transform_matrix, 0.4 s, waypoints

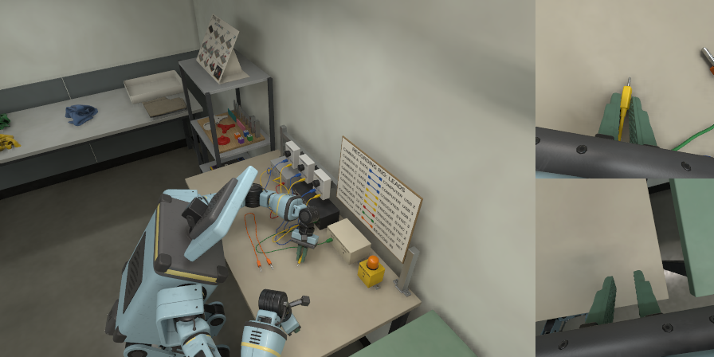R 417 -308 145, 33 9 -94, 26 -97 0, 25. L 547 61 15, -27 -35 -90, -79 61 0, 13. Base. Camera 249 -933 1310, 13 77 -63, 98 -20 -4
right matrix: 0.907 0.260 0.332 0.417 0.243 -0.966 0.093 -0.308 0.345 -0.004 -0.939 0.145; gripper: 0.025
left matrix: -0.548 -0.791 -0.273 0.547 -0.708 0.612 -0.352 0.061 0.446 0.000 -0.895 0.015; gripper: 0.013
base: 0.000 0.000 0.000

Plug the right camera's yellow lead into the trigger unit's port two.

right matrix: 0.907 0.260 0.331 0.417 0.243 -0.966 0.093 -0.308 0.344 -0.004 -0.939 0.145
left matrix: -0.543 -0.783 -0.304 0.547 -0.682 0.622 -0.384 0.060 0.490 -0.001 -0.872 0.028; gripper: 0.000
